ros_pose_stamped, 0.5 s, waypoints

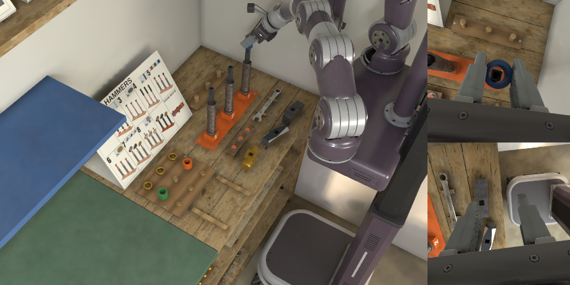R 257 -282 256, 0 -16 -99, -100 -8 1, 46. L 531 -213 297, 59 5 -81, 8 -100 0, 32. Base. Camera -85 1027 1452, 32 -53 -79, -85 -53 1
right_pose: {position: {x: 0.2569, y: -0.2823, z: 0.2559}, orientation: {x: 0.733, y: -0.676, z: 0.055, w: 0.060}}
right_gripper: {position: 0.0459}
left_pose: {position: {x: 0.5306, y: -0.2129, z: 0.2971}, orientation: {x: -0.949, y: -0.040, z: -0.312, w: 0.012}}
left_gripper: {position: 0.0319}
base: {forward: 0.0000, left: 0.0000, turn_left: 0.000}

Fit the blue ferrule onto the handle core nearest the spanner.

right_pose: {position: {x: 0.2563, y: -0.2820, z: 0.2561}, orientation: {x: 0.732, y: -0.676, z: 0.056, w: 0.061}}
left_pose: {position: {x: 0.5306, y: -0.2133, z: 0.2833}, orientation: {x: -0.949, y: -0.040, z: -0.312, w: 0.012}}
left_gripper: {position: 0.0000}
base: {forward: 0.0003, left: -0.0005, turn_left: 0.000}
